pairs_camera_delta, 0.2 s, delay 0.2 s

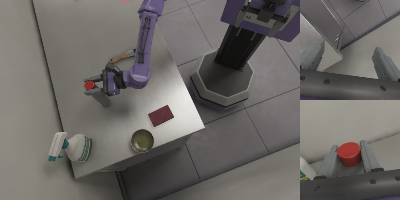R -241 -51 825, -96 17 22, -10 -95 31, 41. L 332 -231 665, 8 30 95, 91 37 -20, 94. Camera 927, -8 -31 -95

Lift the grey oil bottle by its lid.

R: position x=+0 y=-2 z=-7 rotation rx=+0.1 ry=-0.1 rz=+0.0 grip=-10 | L: position x=+0 y=+0 z=+0
